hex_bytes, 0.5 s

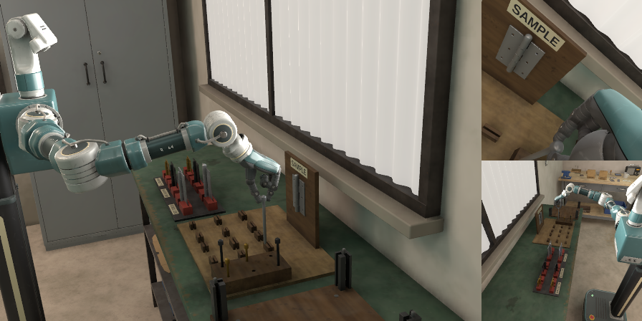R 28 507 1182, 0 100 -1, 95 0 32, 3, tips 15 34 124, 17 58 126, 6 45 63, -10 42 56, -22 42 51. Base. Camera 1490, -2 33 95, 100 6 0

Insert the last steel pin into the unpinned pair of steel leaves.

D496AA6E3800800800FEB800800800800800800800800800800800800800800800800800800
